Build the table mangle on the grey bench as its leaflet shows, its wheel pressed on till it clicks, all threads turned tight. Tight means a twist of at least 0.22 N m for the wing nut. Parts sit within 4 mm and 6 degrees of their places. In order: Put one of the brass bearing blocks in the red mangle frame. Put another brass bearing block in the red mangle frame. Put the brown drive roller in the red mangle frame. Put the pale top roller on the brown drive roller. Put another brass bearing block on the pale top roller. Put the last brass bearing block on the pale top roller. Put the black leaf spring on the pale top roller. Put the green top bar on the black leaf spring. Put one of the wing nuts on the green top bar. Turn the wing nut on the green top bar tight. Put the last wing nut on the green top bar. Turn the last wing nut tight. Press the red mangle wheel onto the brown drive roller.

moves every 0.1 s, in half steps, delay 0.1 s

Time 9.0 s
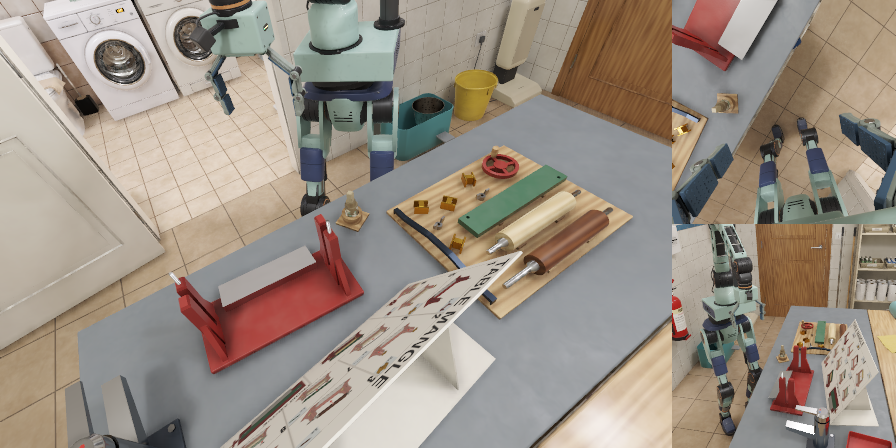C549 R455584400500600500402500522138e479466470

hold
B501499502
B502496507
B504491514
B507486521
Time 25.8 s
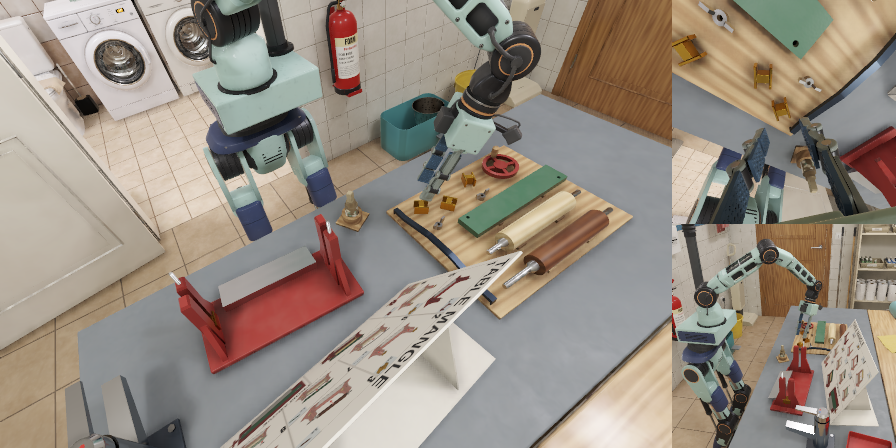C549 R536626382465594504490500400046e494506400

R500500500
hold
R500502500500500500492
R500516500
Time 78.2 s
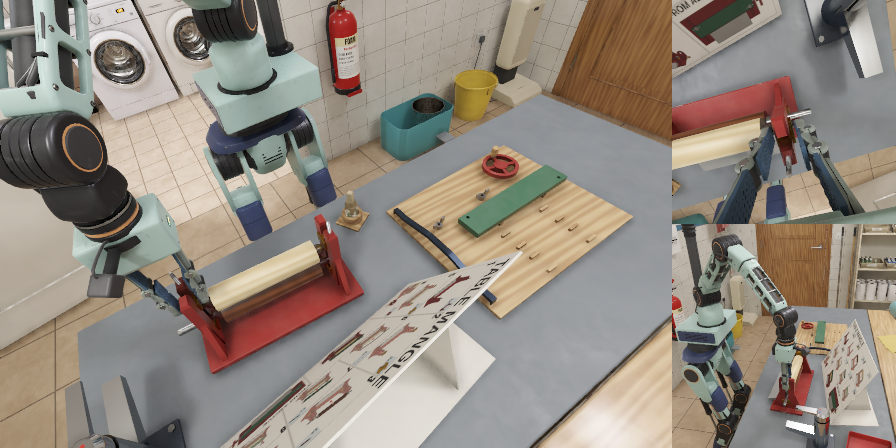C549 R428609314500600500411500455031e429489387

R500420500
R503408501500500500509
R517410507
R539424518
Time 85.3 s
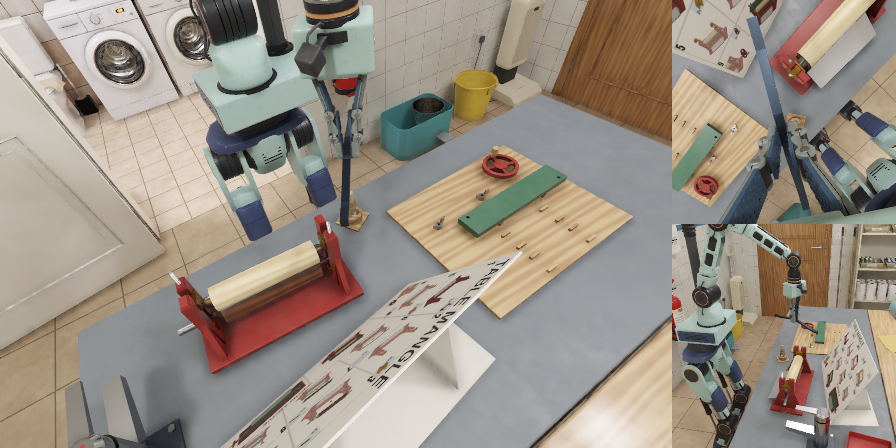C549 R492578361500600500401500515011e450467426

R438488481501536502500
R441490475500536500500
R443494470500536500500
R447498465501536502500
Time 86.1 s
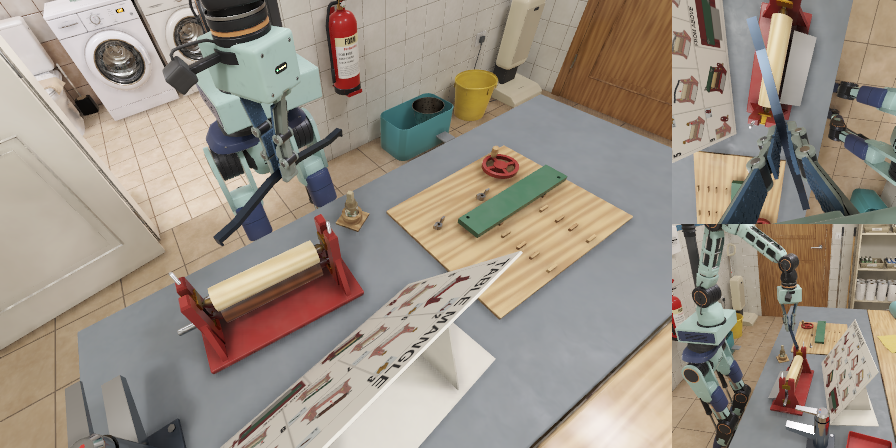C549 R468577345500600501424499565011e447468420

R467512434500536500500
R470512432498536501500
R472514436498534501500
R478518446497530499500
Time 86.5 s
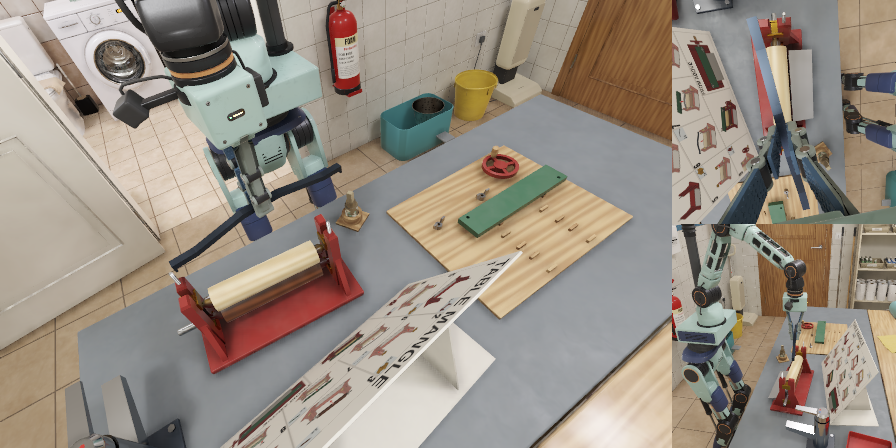C549 R462580330500600501445499583011e449474408

R481520456497524499500
R487524471498514501500
R492526481
R498516492
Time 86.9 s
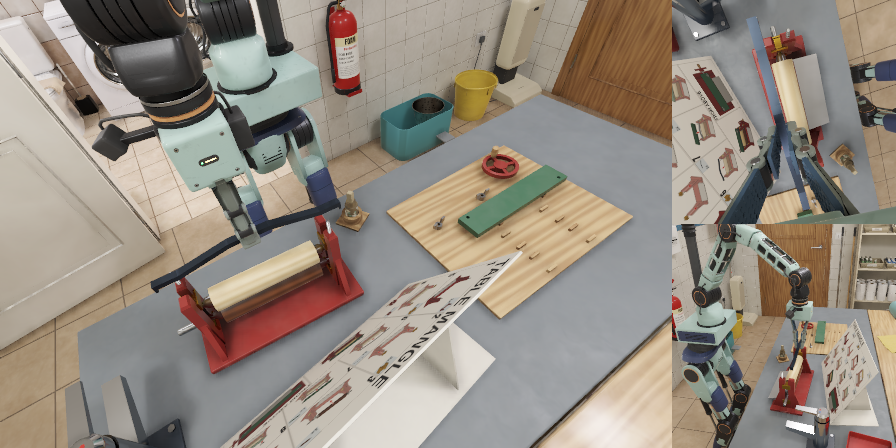C549 R459586323500600501455499589011e450478402

R499504498
hold
hold
R490502519
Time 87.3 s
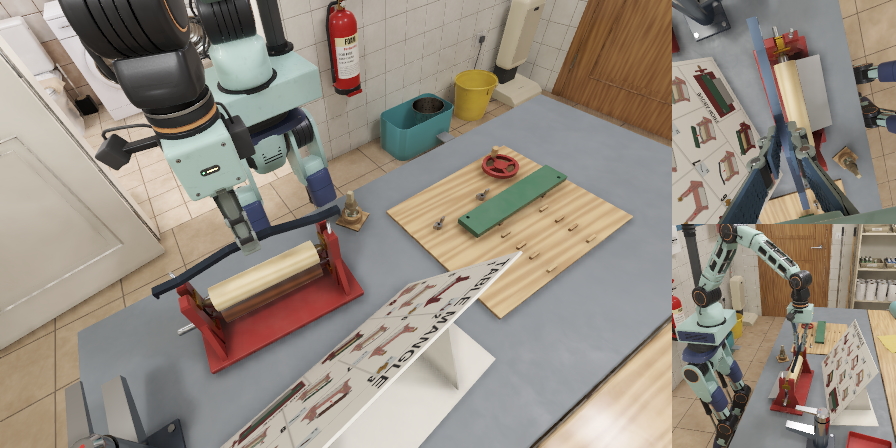C549 R458587323500600500455499589011e450478401

R482506535
R482522530
R491542516
R497548506
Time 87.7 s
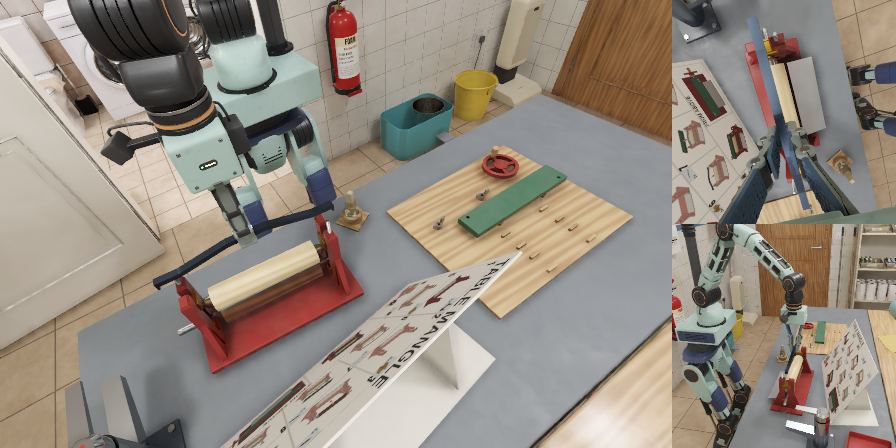C549 R455592329500600500455500589011e449477403

R499536503
R500528500
R500524500
R500526500
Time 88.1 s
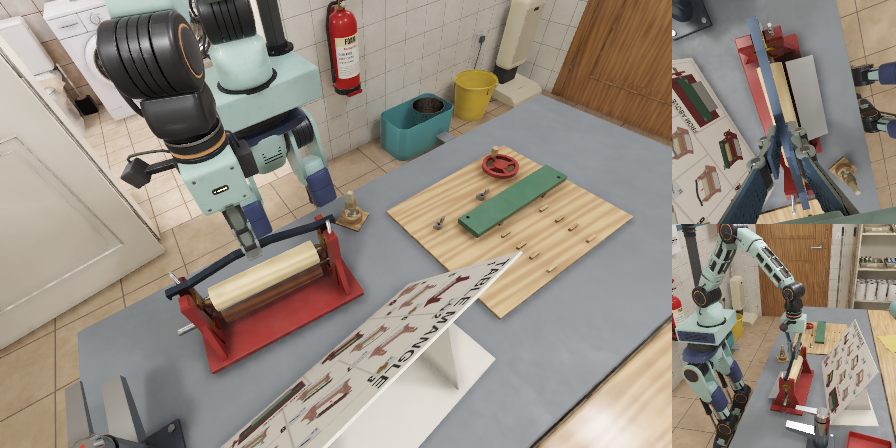C549 R455600329500600501455499589011e449479400

R500526500
R500524500
R501522502
R500514500
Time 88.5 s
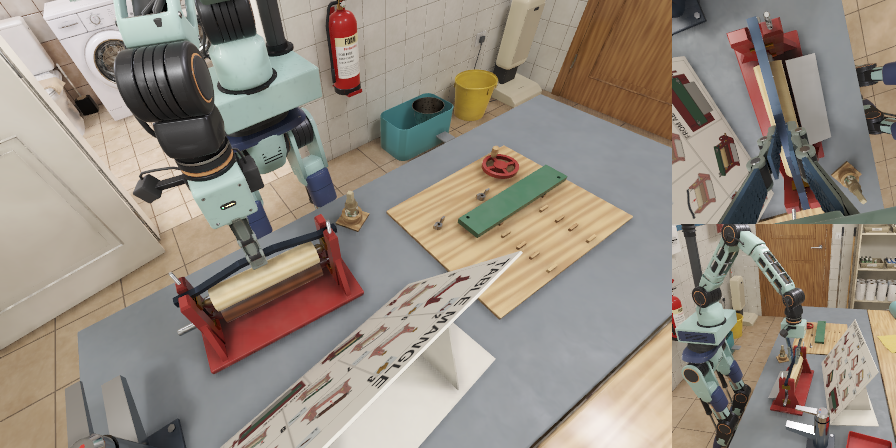C549 R455606329500600501455499589011e450481397

hold
hold
R500502500500500500515
hold
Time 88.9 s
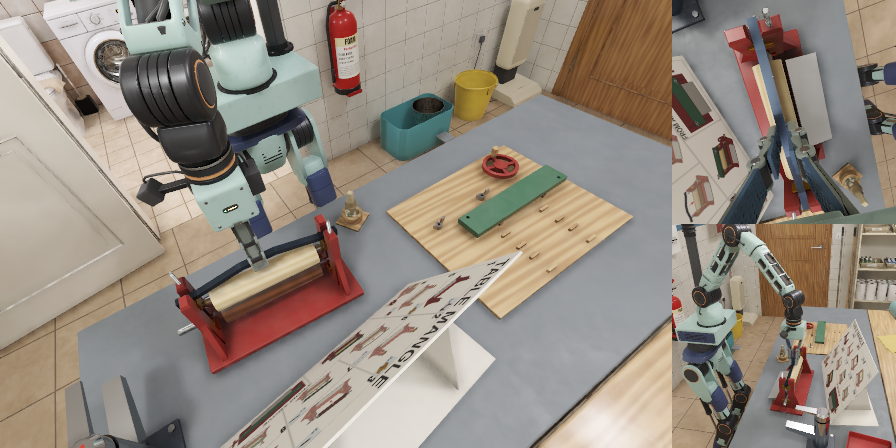C549 R455606329500600501455499589011e450481397

hold
hold
hold
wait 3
R500474500
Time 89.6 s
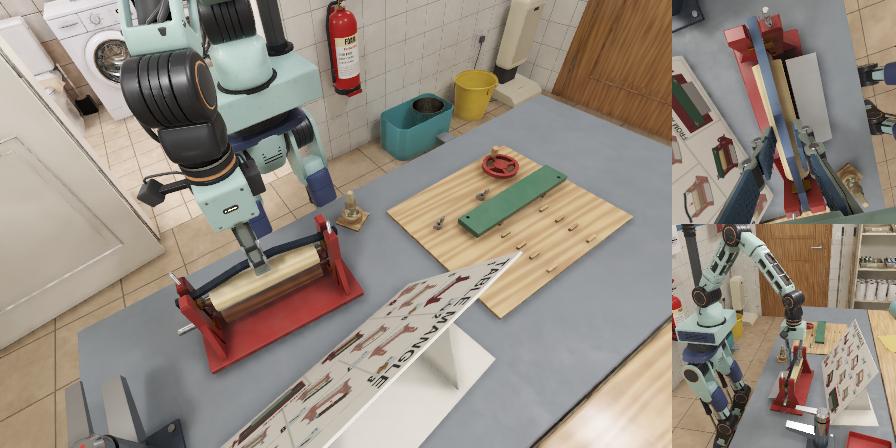C549 R455606329500600500455499589026e450481397

R503448501499500498540e487480526
R515428508499500498540e490474537
R534422516500500500540e501472543
R565442528501498502540
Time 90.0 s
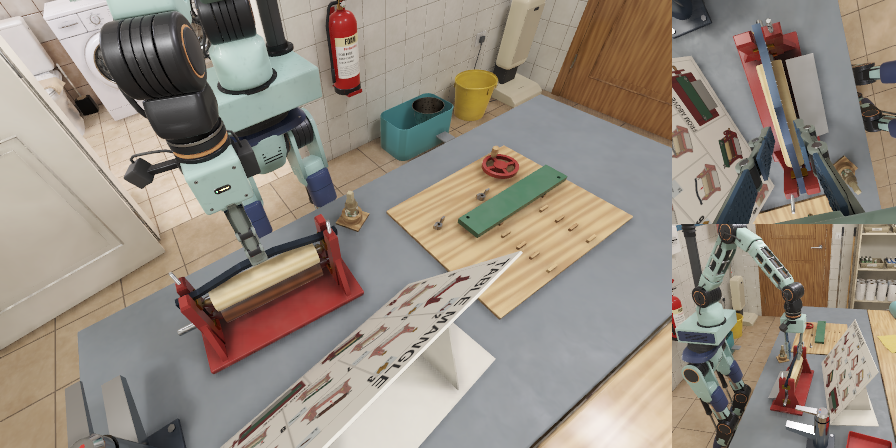C549 R457594330501600500455500589042e449476405

R588470536501498502529
R597486541
R600488541502498499500
R597490541
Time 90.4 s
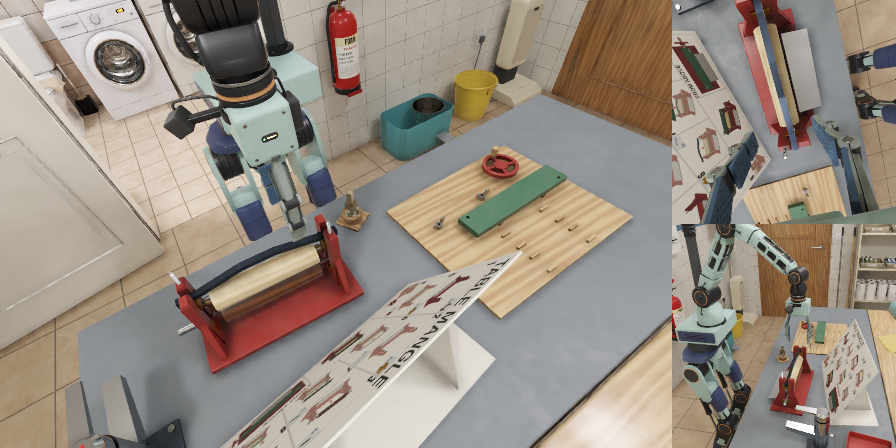C549 R476587338499600500454500589078e455473411

R597494541
R597502541500498500500
R597510541
R596522539
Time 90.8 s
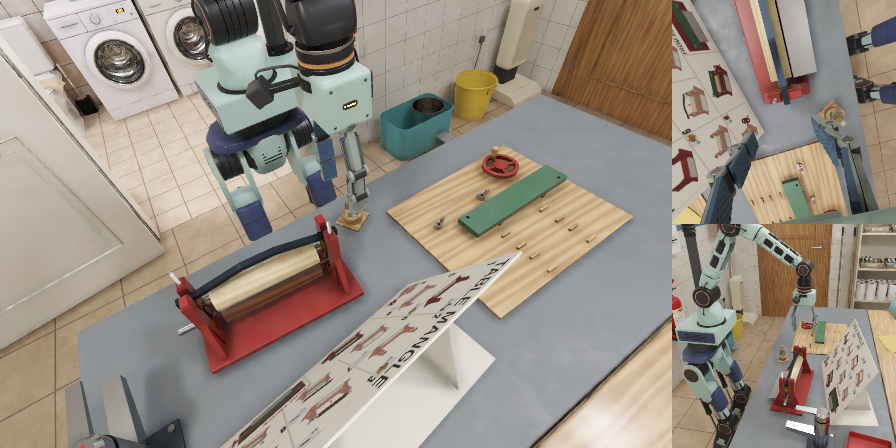C549 R498586347499600500453500588078e462474414

R593530538501498497500
R592538539
R589544538
R588548536500498500500
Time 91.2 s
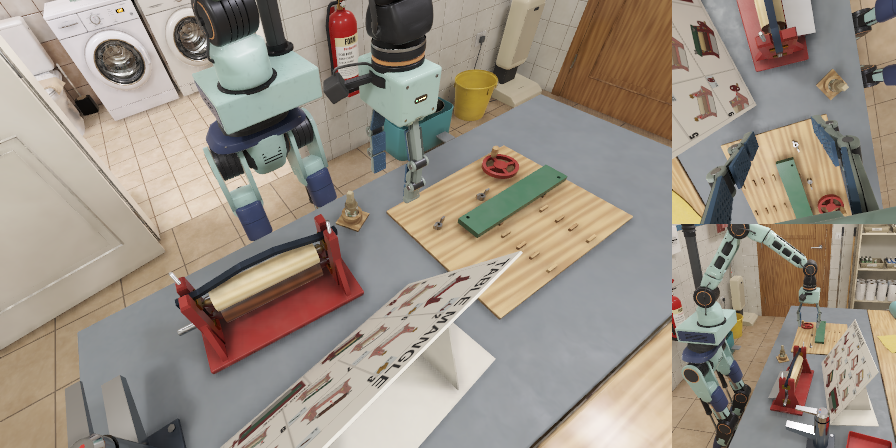C549 R518594355500600500452500588078e472479413

R588548536
R588546536499498498500
R589542538
R591538537499498498500
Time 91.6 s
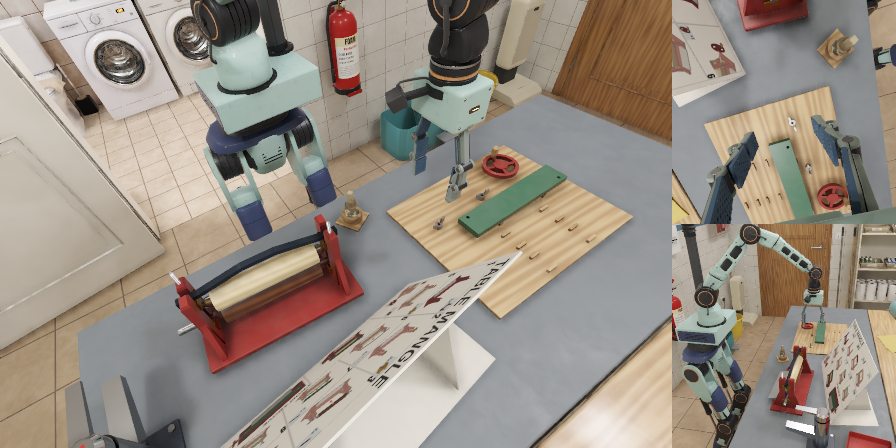C549 R538604363499600500451500587078e485487412

R592534539e552544499
R592530539
R593526538499498498500
R594524540
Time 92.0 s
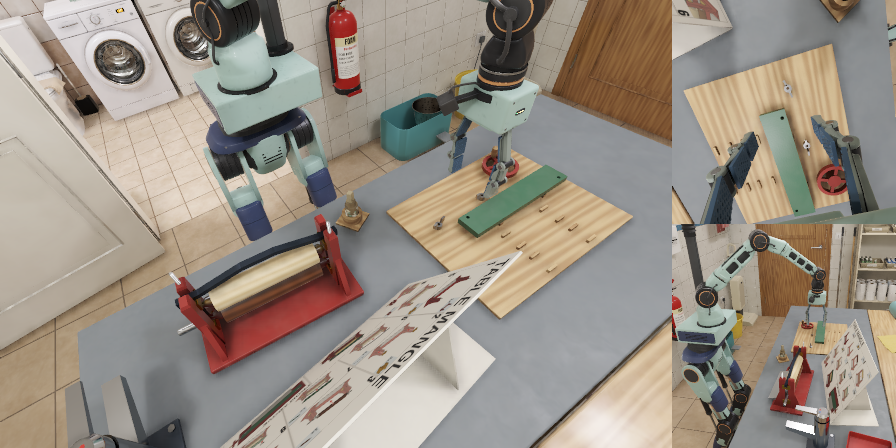C549 R558611372499600500450500587078e497498413

R597522541
R597522541501498497500
R593524541
R583532535499498498500
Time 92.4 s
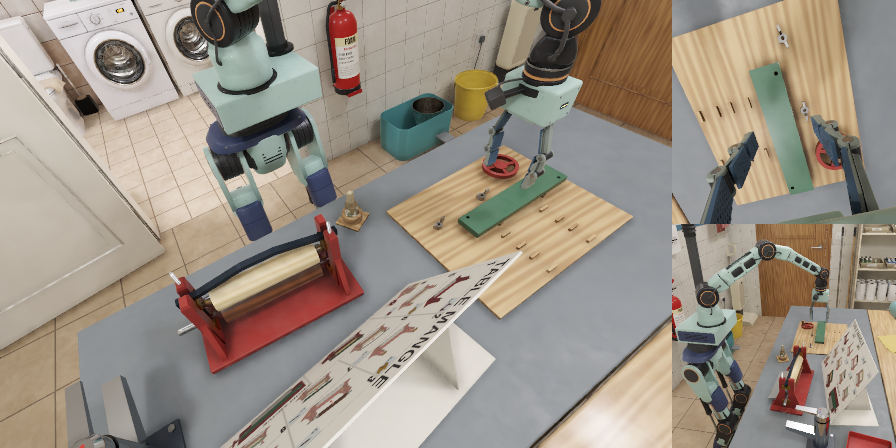C549 R580616381499600500449499586078e510513417

R567540527
R541542517
R517536507
R504520500
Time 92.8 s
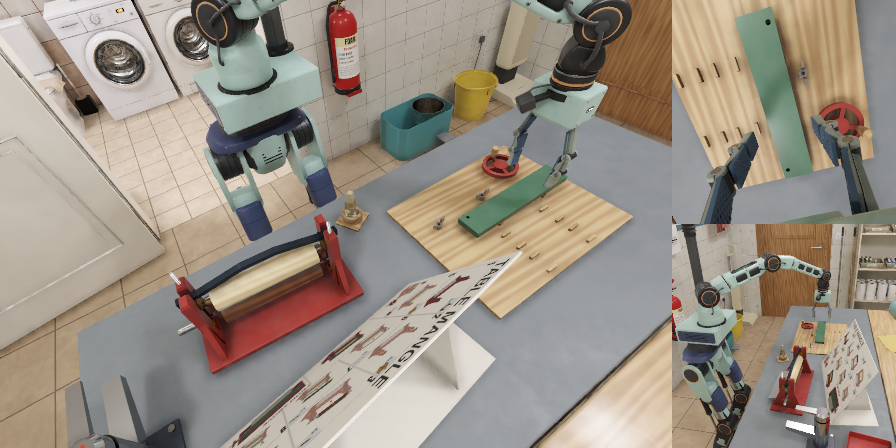C549 R592625386499600500448500586078e516526419

hold
hold
hold
R486512492500500500492
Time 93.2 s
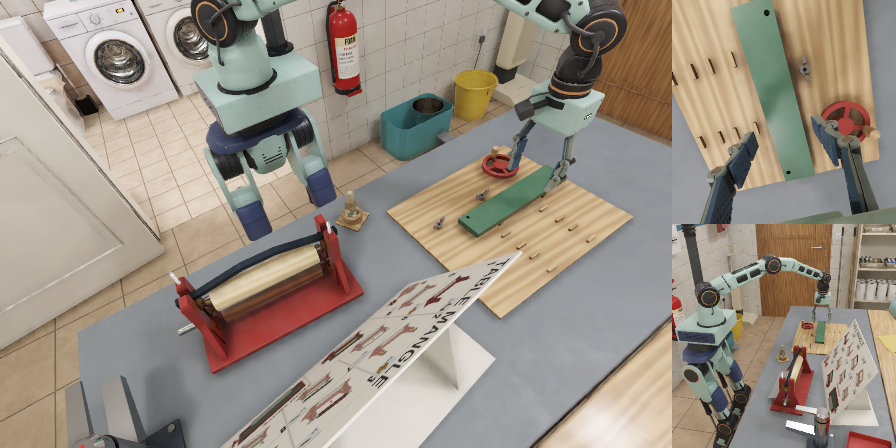C549 R592626386500600500448500586078e516526418

R474526485
R469532480
R475530484
R484528491
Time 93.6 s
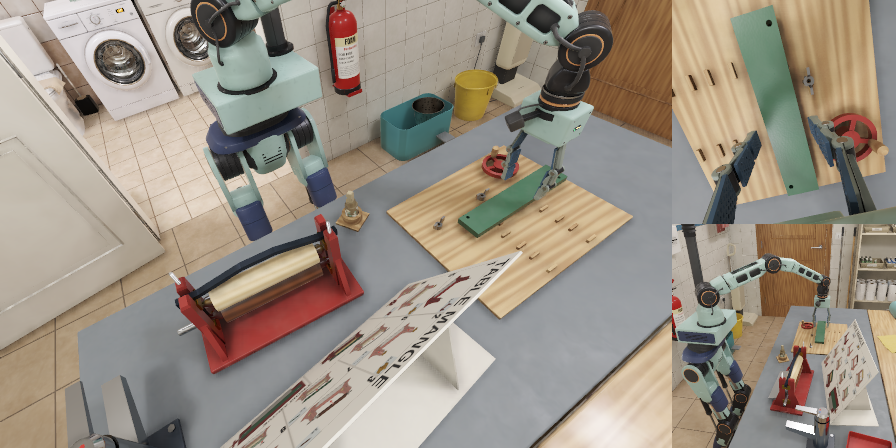C549 R587632383500600500448500586070e514524416

R492528498
R497526499
R500522500
R500512500
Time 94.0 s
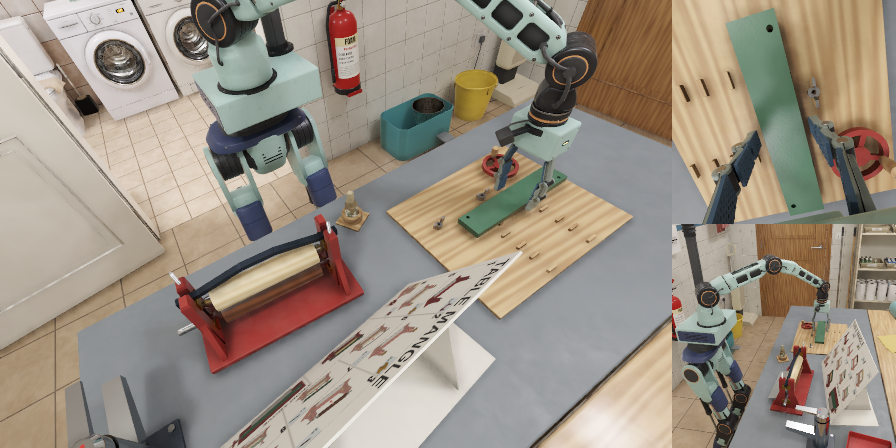C549 R585638382500600500448500586070e515527415

R500504500
hold
R502500499500500500460
R500500500500500500460
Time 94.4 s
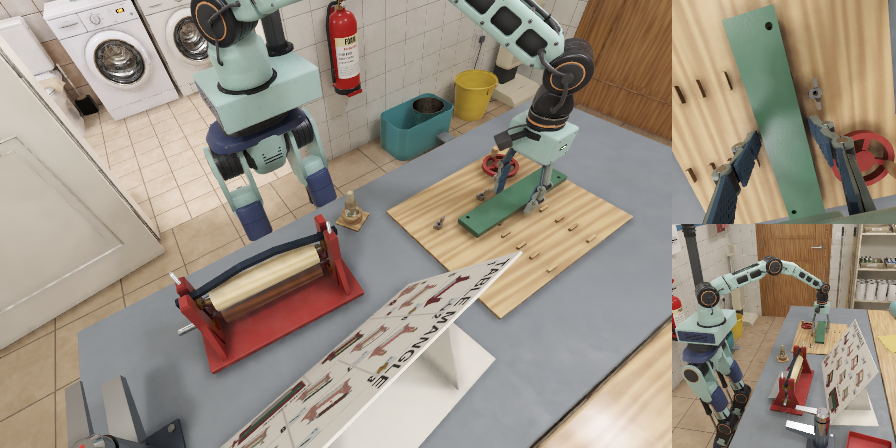C549 R585639382500600500448500586067e515527415

R500500500500500500460
R500500500500500500460
R500500500500500500490
R500500500500500500490
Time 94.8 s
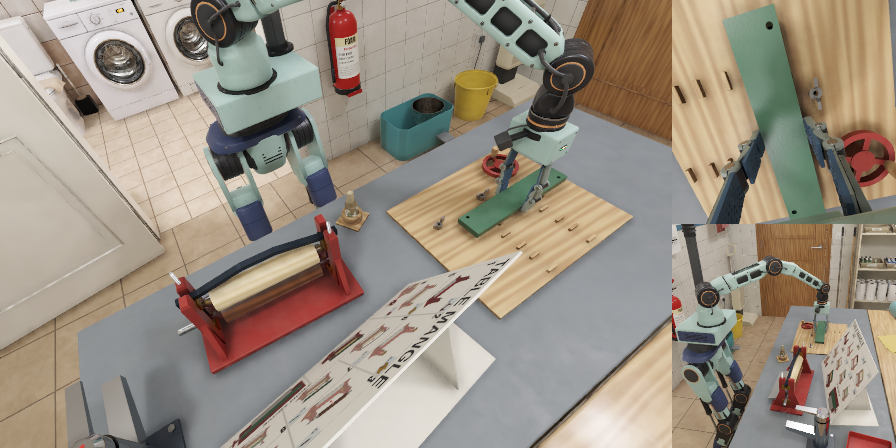C549 R585639382500600500448500586055e515527415

R500500500500500500490
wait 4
R500484500
R500466500
R498438496
R491418491
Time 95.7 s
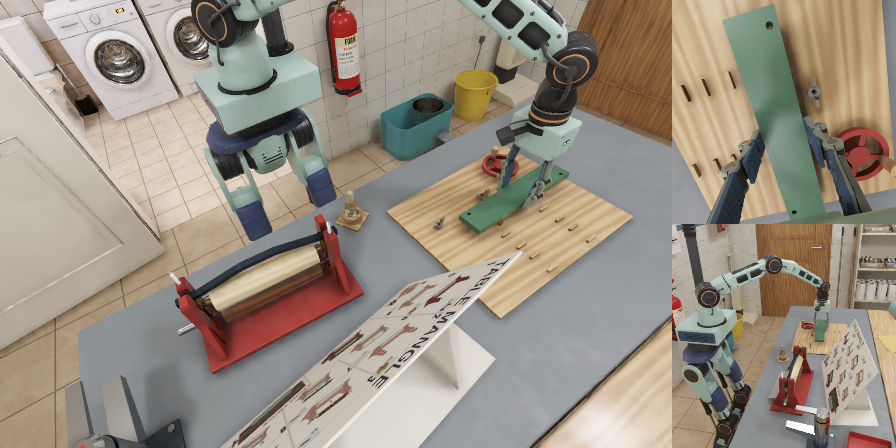C549 R585633382500600500448500586055e514523416

R472414474
R454424457
R436444441
R428460434501502502500e454456466
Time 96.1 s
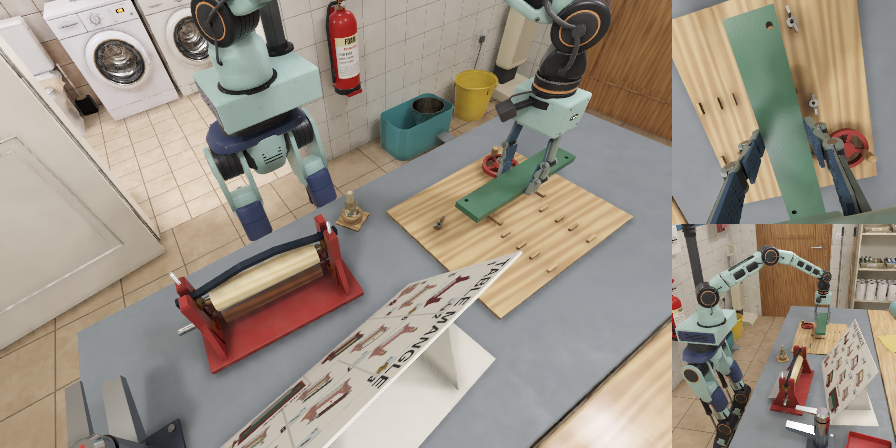C549 R576617373500600500448500585055e506510413

R424470432
R424470432500502500500
R424468435
R422466435500502500500
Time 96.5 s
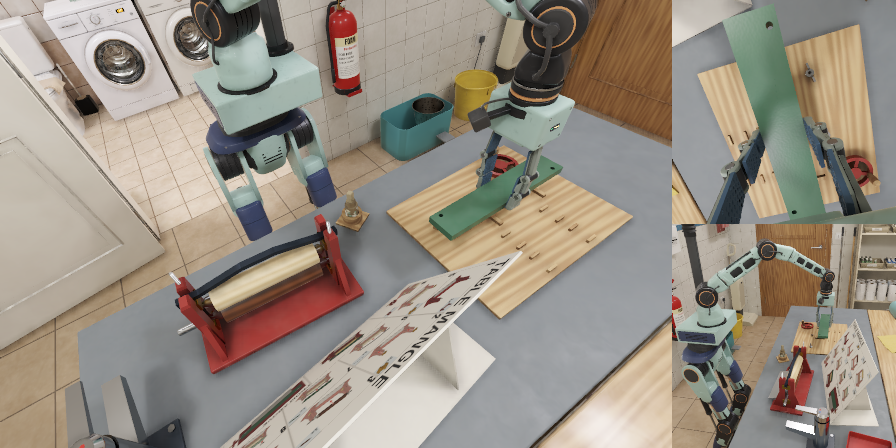C549 R559611358500600500449500586055e496502406

R421464438
R418462442499502503500
R417458447
R417456452500502500500
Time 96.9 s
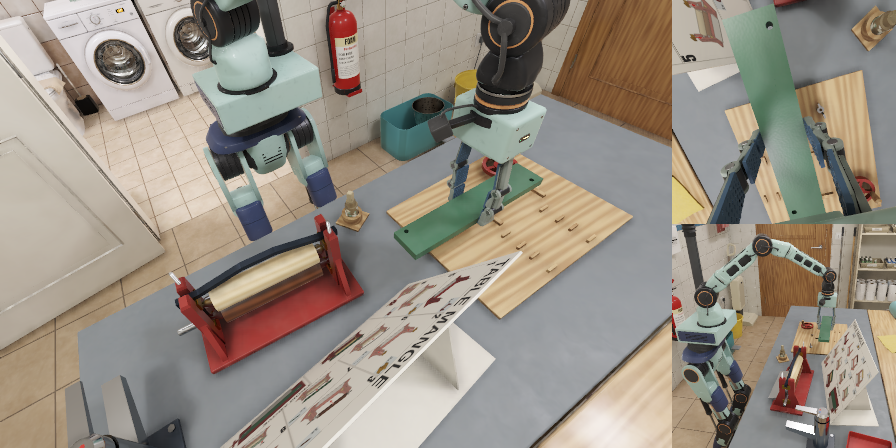C549 R541603345500600500450500587055e486495402

R416452454500504500500
R414452455
R414454458
R411456457
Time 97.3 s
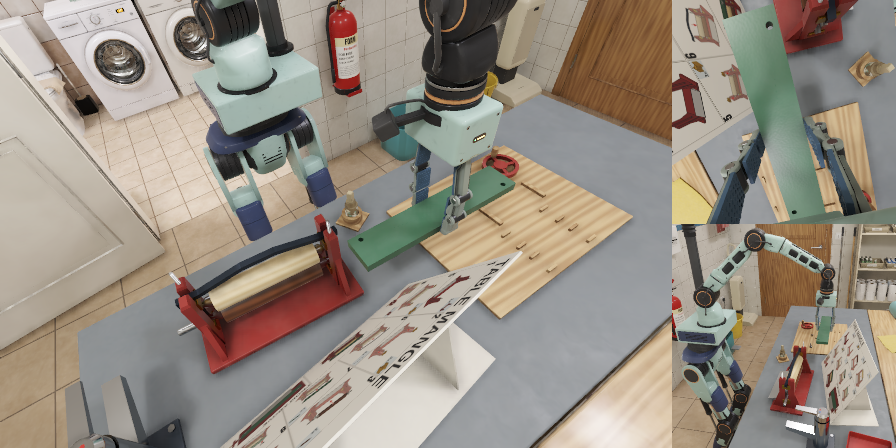C549 R522594335500600500451500587055e475488401

R408462461501502502500
R405466463
R405474467500502500500e451482493
R400480470
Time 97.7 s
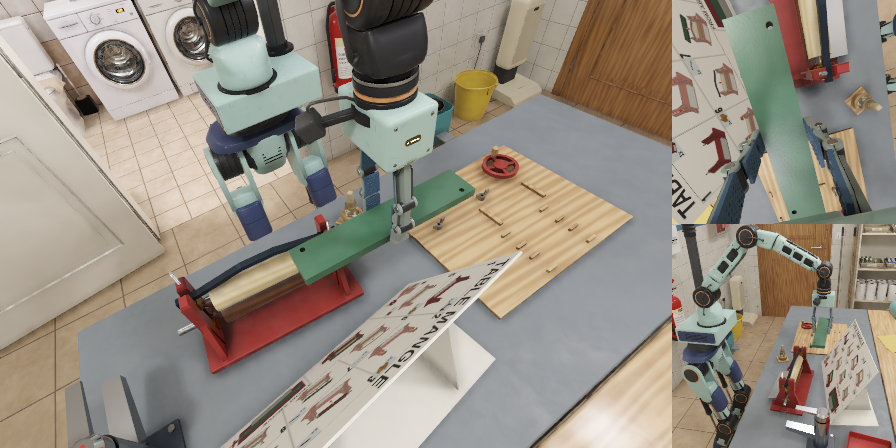C549 R502587327500600500452500588055e465484400

R399484473500504500500
R398488476
R398492476
R399494477499502503500
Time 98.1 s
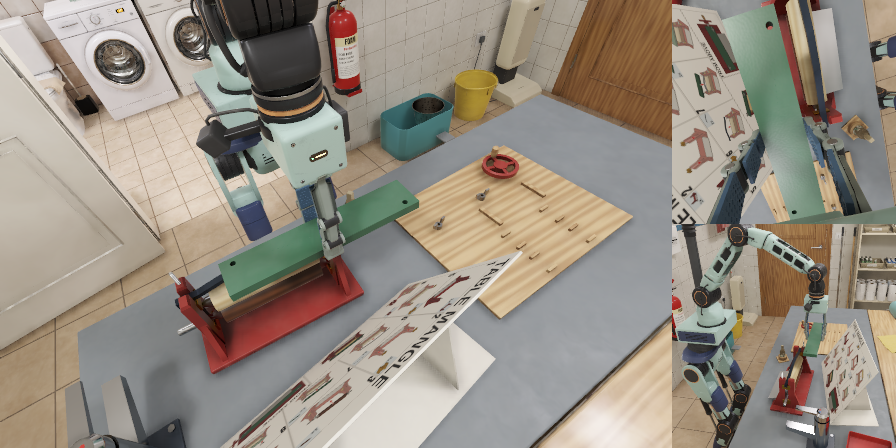C549 R479586322500600501454500589055e456481399

R404498479
R418506483
R446516488500502500500
R472522495
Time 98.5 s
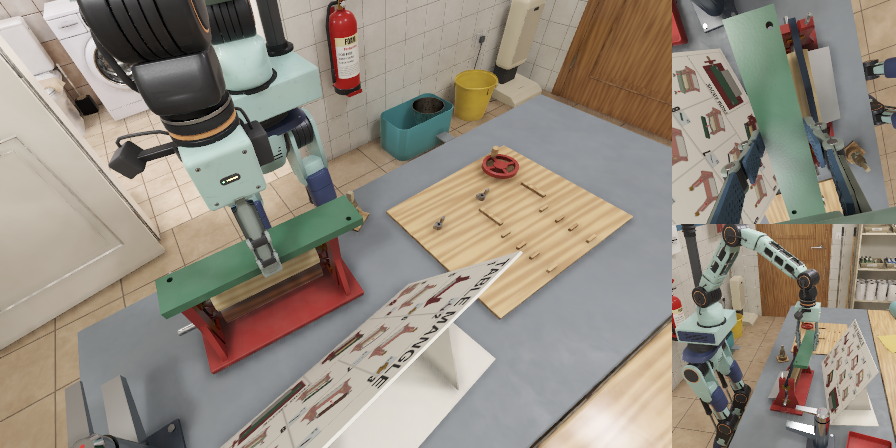C549 R462588318500600500455500589055e450481397

R492514498
hold
R501494502
hold
